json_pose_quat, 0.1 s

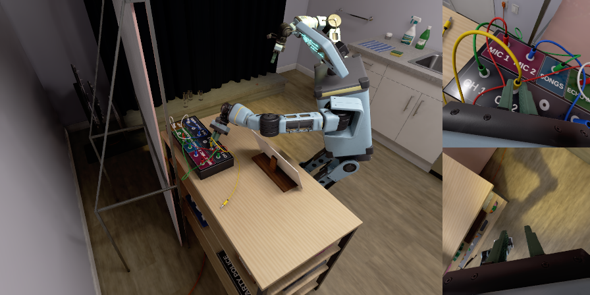R 443 -370 360, 25 0 -97, 1 -100 1, 33. L 679 313 117, 30 62 -73, 89 -45 -1, 13. Base. Camera 325 1401 1086, 20 -72 -66, -96 -27 0
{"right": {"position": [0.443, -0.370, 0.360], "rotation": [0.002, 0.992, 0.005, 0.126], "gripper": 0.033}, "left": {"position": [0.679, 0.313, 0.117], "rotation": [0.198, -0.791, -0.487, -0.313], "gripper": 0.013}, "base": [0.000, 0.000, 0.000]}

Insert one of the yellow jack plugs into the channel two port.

{"right": {"position": [0.443, -0.371, 0.360]}, "left": {"position": [0.680, 0.312, 0.113], "rotation": [0.197, -0.792, -0.487, -0.312], "gripper": 0.000}}
